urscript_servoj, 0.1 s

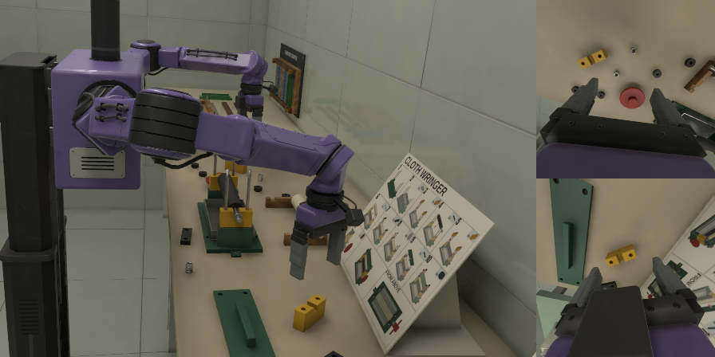R joints 135 70 34 110 -55 -87 -65, 459 -370 117, 0 0 -100, 85 52 0, 92. L joints 126 82 55 105 -50 -109 -108, 454 438 167, 0 0 -100, 28 -96 0, 92. Torso joints 757. Base. Camera 146 -1285 605, 21 92 -32, 98 -19 8
servoj([2.3545, 1.2228, 0.5971, 1.9153, -0.9604, -1.5262, -1.1323]) # right
rq_move(5) # right
servoj([2.1964, 1.4376, 0.9648, 1.8253, -0.8804, -1.9006, -1.8860]) # left
rq_move(6) # left
set_torso([0.757])
set_base([0.000, 0.000, 0.0000])

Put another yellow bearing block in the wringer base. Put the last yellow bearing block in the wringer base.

servoj([2.2732, 1.2545, 0.5888, 1.8972, -1.0504, -1.4452, -1.3529]) # right
servoj([2.1500, 1.5182, 0.9098, 1.7587, -1.0007, -1.7877, -1.7936]) # left
set_base([0.000, 0.000, -0.0001])
